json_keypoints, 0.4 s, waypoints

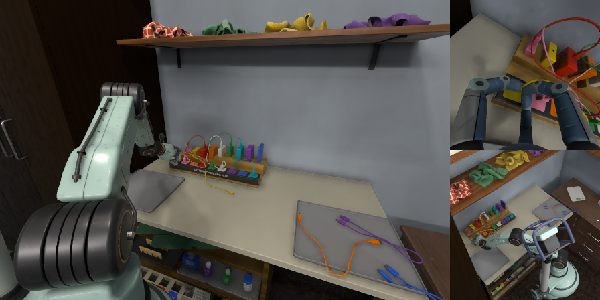R 692 337 76, 82 -1 -57, -1 -100 0, 4, tips 0 -15 132, 1 2 132, -9 8 131. Base. Camera -149 -291 551, 85 35 -40, 38 -93 0
{"arm": {"points": [592.7, 338.1, 143.7, 691.8, 348.9, 75.8, 691.6, 325.2, 75.9], "thumb": [0.0, -14.7, 132.3], "index": [0.8, 2.4, 131.8], "middle": [-9.3, 8.0, 131.3]}, "base": [0.0, 0.0, 0.000]}

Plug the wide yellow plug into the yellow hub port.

{"arm": {"points": [594.0, 339.0, 142.9, 692.9, 348.0, 74.8, 692.7, 327.7, 74.9], "thumb": [0.0, -1.6, 124.4], "index": [-12.7, -6.9, 118.4], "middle": [2.9, -1.2, 120.7]}, "base": [0.0, 0.1, 0.000]}
